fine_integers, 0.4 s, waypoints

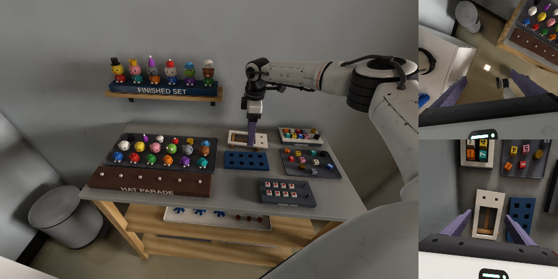R 547 -452 47, -5 -5 -100, -78 62 1, 99. L 508 302 312, 0 0 -100, 0 -100 0, 128. Base. Head -29 42. Camera 143 -40 516, 65 -36 -67, -48 -88 0
54693,-45182,4731,13384,-27739,337,9855,50822,30221,31154,31416,19,13,12800,0,0,0,-5004,7356

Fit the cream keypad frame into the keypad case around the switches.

54802,-45192,2770,13407,-27770,414,9855,50816,30219,31132,31414,19,8,12800,-1,0,2,-5002,7357
